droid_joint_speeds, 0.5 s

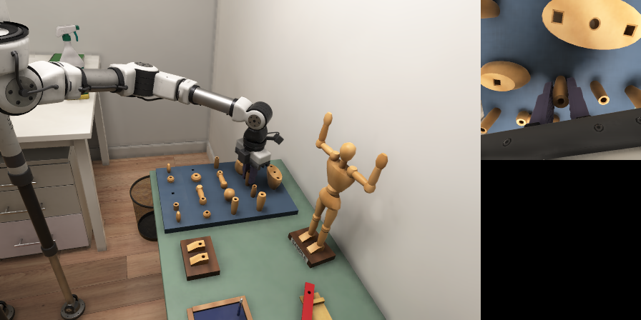R joints -54 76 91 83 104 87 119, 805 116 810, 0 0 -100, 52 -85 0, 19. Torso joints 665. Base. Camera 600 -674 1457, 17 80 -58, 99 -13 11

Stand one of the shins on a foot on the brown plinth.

[-0.03, 0.14, -0.13, 0.28, -0.12, 0.19, -0.58, 1.00, 0.000, 0.000, 0.000, 0.000]
